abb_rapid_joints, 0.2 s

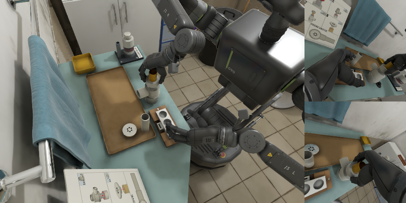R joints 145 34 -111 125 93 -101 137, 444 -175 894, 1 1 -100, 58 -81 -1, 45, tips 9 17 124, 24 76 125, 5 78 125, -10 43 56, -22 42 51. L joints 81 58 -77 136 25 -32 132, 456 13 875, 0 -94 -34, -100 0 0, 85, tips 15 3 124, 21 -96 126, 4 -97 126, -13 -97 122, -28 -97 106. Torso joints 123. Base. Camera 714 182 1392, -35 -45 -82, -82 57 4
T_ROB_R: MoveAbsJ [145.1,33.6,-111.4,124.9,93.4,-101.1,136.7], vmax, fine, tool0;
T_ROB_R: g_MoveTo 45.1;
T_ROB_R: Set_thumb [8.7,16.9,123.6];
T_ROB_R: Set_index [23.7,76.3,124.9];
T_ROB_R: Set_middle [5.5,77.7,124.8];
T_ROB_R: Set_ring [-10.1,43.3,55.8];
T_ROB_R: Set_little [-22.1,42.2,50.9];
T_ROB_L: MoveAbsJ [81.2,57.8,-76.8,136.3,24.6,-32.0,131.6], vmax, fine, tool0;
T_ROB_L: g_MoveTo 85.3;
T_ROB_L: Set_thumb [15.2,3.4,124.3];
T_ROB_L: Set_index [21.4,-96.4,125.6];
T_ROB_L: Set_middle [3.9,-97.4,125.7];
T_ROB_L: Set_ring [-12.5,-97.5,121.8];
T_ROB_L: Set_little [-27.7,-97.4,106.0];
Set_torso [123.5];
Set_base [0.0,0.0,0.0];

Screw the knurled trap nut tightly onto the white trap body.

T_ROB_R: MoveAbsJ [147.7,25.3,-118.7,115.7,107.1,-102.6,155.8], vmax, fine, tool0;
T_ROB_R: g_MoveTo 30.5;
T_ROB_R: Set_thumb [18.9,57.8,110.7];
T_ROB_R: Set_index [21.7,56.2,120.8];
T_ROB_R: Set_middle [5.4,56.7,118.7];
T_ROB_R: Set_ring [-10.2,43.5,55.7];
T_ROB_R: Set_little [-21.7,42.2,50.8];
T_ROB_L: MoveAbsJ [81.7,57.9,-76.7,136.5,25.0,-32.2,131.6], vmax, fine, tool0;
T_ROB_L: Set_thumb [15.5,4.1,124.3];
T_ROB_L: Set_index [21.4,-97.3,125.6];
T_ROB_L: Set_middle [3.9,-97.2,125.7];
T_ROB_L: Set_ring [-12.5,-97.2,121.7];
T_ROB_L: Set_little [-27.4,-97.3,106.3];
Set_torso [121.9];
